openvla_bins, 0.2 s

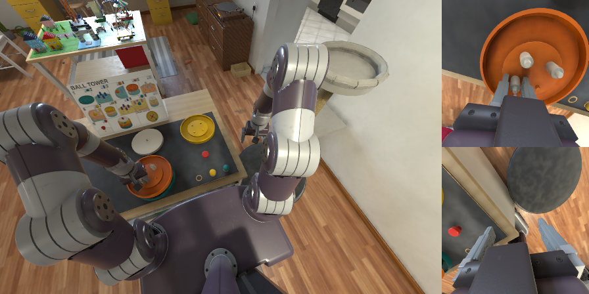R 158 -32 774, 0 51 86, 100 6 -3, 94. L -359 155 721, 0 51 86, 87 -43 25, 29. Base. Camera 1572, 0 -51 -86

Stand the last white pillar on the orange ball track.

128 128 128 128 128 128 255 125 117 106 128 127 126 78 128 128 128
